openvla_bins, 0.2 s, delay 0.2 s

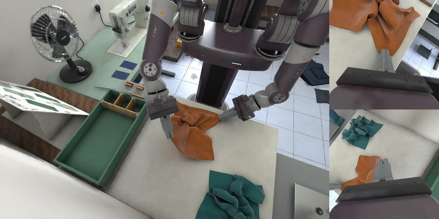R 16 83 554, 25 93 28, -95 29 -13, 2. L 258 35 725, -70 43 58, -6 -83 55, 0. Base. Camera 657, -4 -54 -84

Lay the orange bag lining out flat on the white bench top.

112 149 140 126 130 132 14 128 128 128 128 128 128 0 128 128 128
